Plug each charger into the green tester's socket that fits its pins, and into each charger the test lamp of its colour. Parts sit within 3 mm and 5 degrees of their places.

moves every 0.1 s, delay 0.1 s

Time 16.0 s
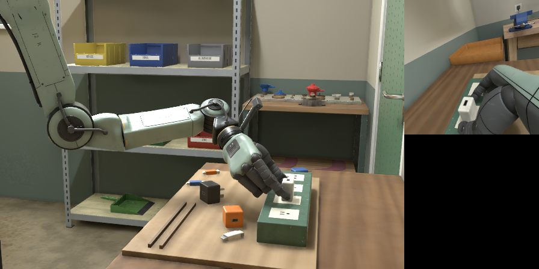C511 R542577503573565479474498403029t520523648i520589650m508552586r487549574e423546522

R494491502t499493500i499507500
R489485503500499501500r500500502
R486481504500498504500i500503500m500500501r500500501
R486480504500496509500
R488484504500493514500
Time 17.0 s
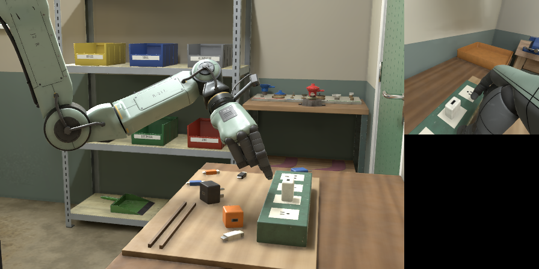C511 R531566508540592497506494400039t519516648i520596650m508552590r487548580e423546521

R495501503502481521500
R495500503502480520500
R495500504503479518500
R495501504503478517500
R495501504504477516500
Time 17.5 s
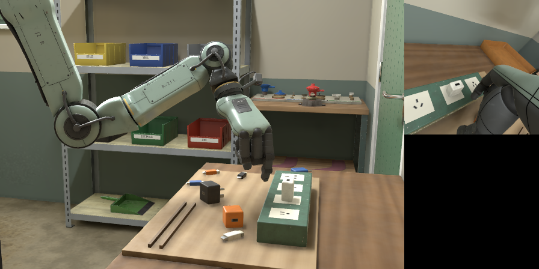C511 R527567510506599509541506409039t519516648i520596650m508552590r487548580e429544520

R494501504504477515500
R494501504504476514500
R494502505505475512500
R494502505505475511500
R494501505505474509500
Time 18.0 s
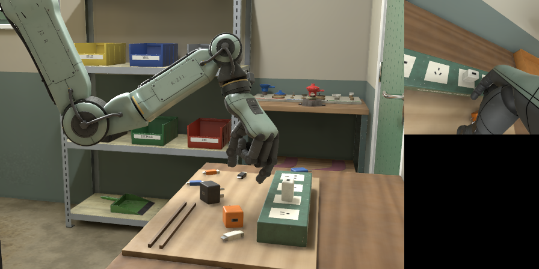C511 R522568513472595511576529442039t519516648i520596650m508552590r487548580e435542517

R493501505506474508500
R492502505506473507500
R493502505506473505500
R492501506506473503500
R492501506506472502500
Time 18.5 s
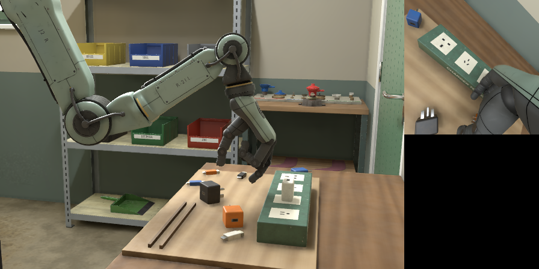C511 R518569516458591503589542485039t519516648i520596650m508552590r487548580e437542514

R491501506507472501500
R491501505507472500500
R491501505506472498500
R490501506507473496500
R489501506507473495500
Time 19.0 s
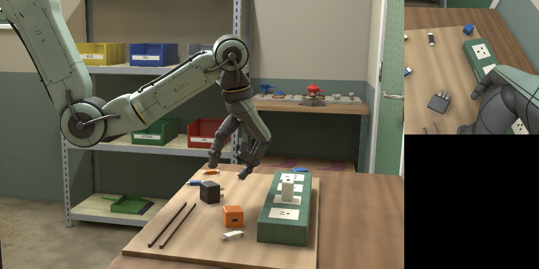C511 R512569519462592490582538543039t519516648i520596650m508552590r487548580e434543512

R489501505506472494500
R489501505506472493500
R489501504507473491500
R489500504507473489500
R488501504506473488500
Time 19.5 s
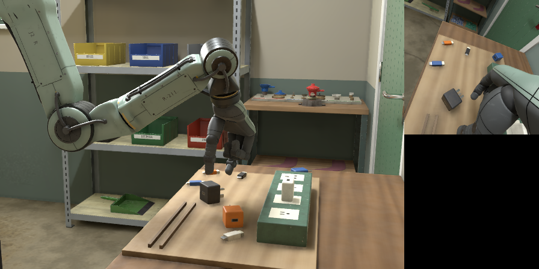C511 R507570521482597486555522581039t519516648i520596650m508552590r487548580e429544511

R488501504506474487500
R488502504506474486500
R488502503506475485500
R488502503506476483500
R488502503505476482500
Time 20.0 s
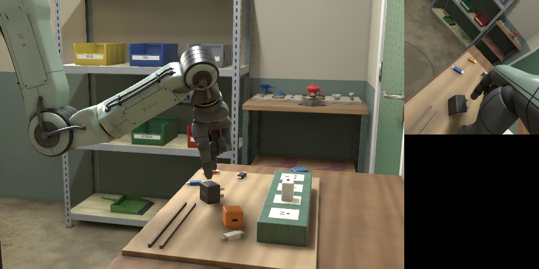C511 R502571524519598498507500600039t519516648i520596650m508552590r487548580e417547511

R488503503505476481500
R488503502505477479500
R489504502505479479500
R492508502504482481500
R495511503503486484500
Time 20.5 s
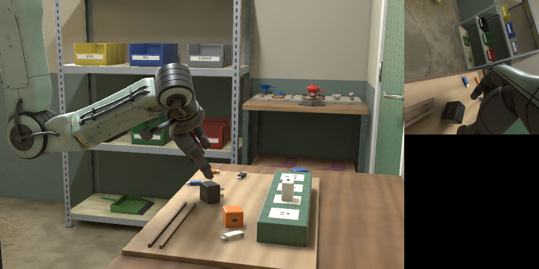C511 R497572527551583521465497594039t519516648i520596650m508552590r487548580e405549512

R499513503502491489500
R501513502501494494500
R501508501
hold
R500500500
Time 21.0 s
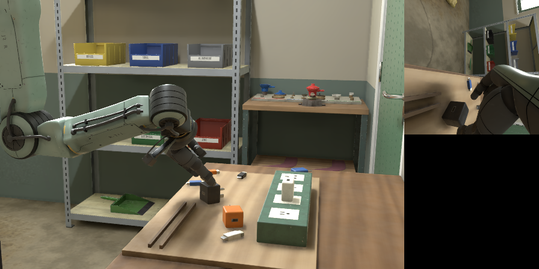C511 R497577528558577529456500590039t519516648i520596650m508552590r487548580e402549513

hold
R500501500
R502505501
R504509502500499500500
R505515503
R506519503
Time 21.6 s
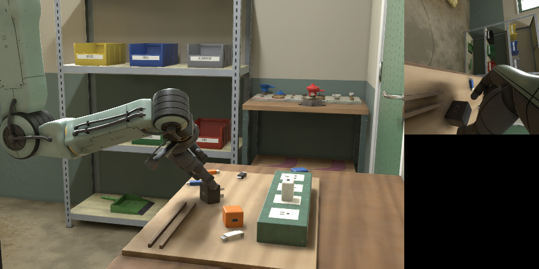C511 R498580529557577529455500589039t519516648i520596650m508552590r487548580e403549513

R505517503
R504512502
R502506501
hold
hold
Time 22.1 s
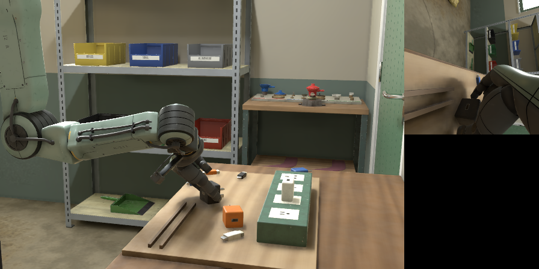C511 R501587530557577529455500589039t519516648i520596650m508552590r487548580e404549513

Rt500503500i500498500
Rt500506500i500495500
hold
Rt500504500i500495500
Rt500503500i500495500
Rt500503500i500495500
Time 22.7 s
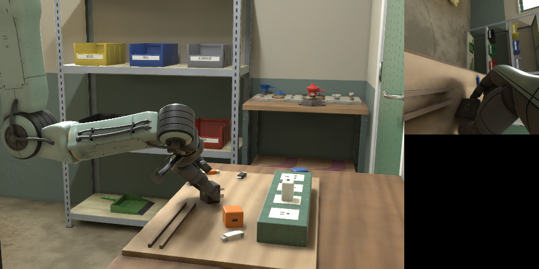C511 R501587530557577529455500589029t519523648i520589650m508552590r487548580e404549513

Rt500503500i500495500
Rt500503500i500495500
Rt501500500i500499500
Rt501504499i501496499m500500499r500500499
Rt501509499i501492499m500499496r500500496
Rt501511498i501490498
R500499500i501490498m500500496r500500496
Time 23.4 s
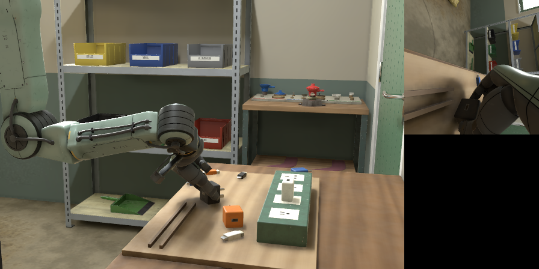C511 R501587530557577529455500589024t520525648i520585650m508552587r487548577e404549513

R501494500t500512498i501488498m500500496r500500497
R502488500500501502500m500500496r500500497
R507484501499505507500m500500496r500501497
R514481501499508512500m500500496r500501497
R521483501498512517500
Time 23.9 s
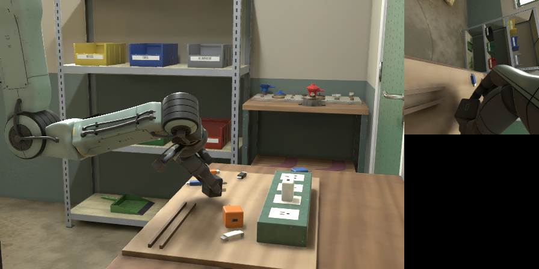C511 R503580530551582524462497592024t519526648i520585650m508552580r487549571e409549511

R527488501498517522500m500501497r500501497
R530492501497520524500
R531494501497521524500
R531495501497522523500m500501498r500502498
R530497501496522520500
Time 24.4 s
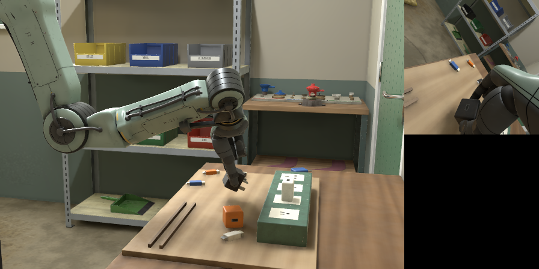C511 R517577530519598508496493600024t519526648i520585650m508553577r487550568e428545509

R526502500496518516500
R520507499498514511500
R513510499499509506500
R507510499499504502500
R503506499
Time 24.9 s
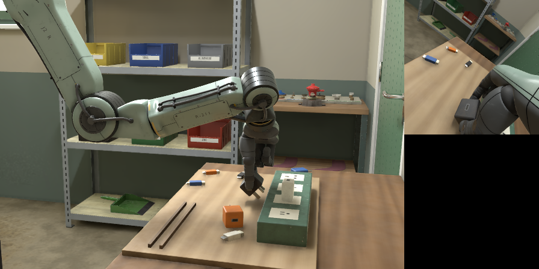C511 R527580529496600501524500597025t519526648i520585650m508554575r487552567e443539508

hold
hold
R500500500
Rt501510499i502490498
R503500499t501508499i501491498
R506499499500500498500t501507499i501493498
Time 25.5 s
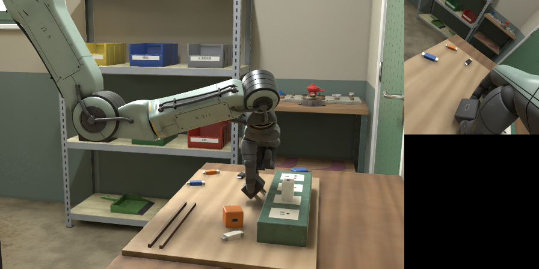C511 R528581529497600501524500597025t519525648i520585650m508554575r487552567e443538508

R506495499498500492500t501506499i501494499m500500501r500499501
R504492499496500486500i501495499m500500502r500499502
R504490499496500482500t500505499m500500503
R504490499496500481500m500499503r500499502
R505492498495500482500i500495499r500499502
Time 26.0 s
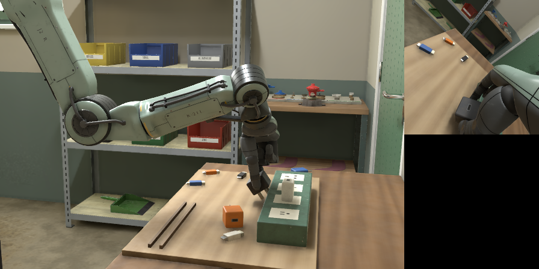C511 R532577528519598496524500597026t520525649i520585650m508554578r487551569e435542510

R506495498495500482500t499505500i500496500m500499502r500499502
R506496499496500482500t499504500r500500502
R505497499496500484500m500500502r500500502
R502497499498500491500
R499495500
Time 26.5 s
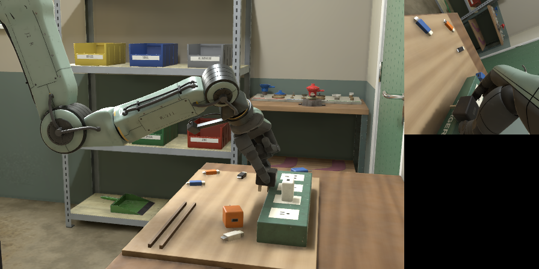C511 R536574527547588488524500597025t519524649i520585650m508553581r487550572e424546512

R499493500500500499500
R500491501
R503489505500500501500
R509488511500500503500
R518492519501500504500
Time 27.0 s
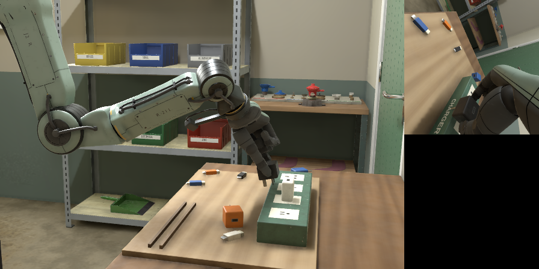C511 R536570528549586488524500597026t519524649i520585650m508553581r487550572e424546512

R525498525502500505500
R528500527502500506500
R528500527501500505500
R525500524501500504500
R521500520501500504500
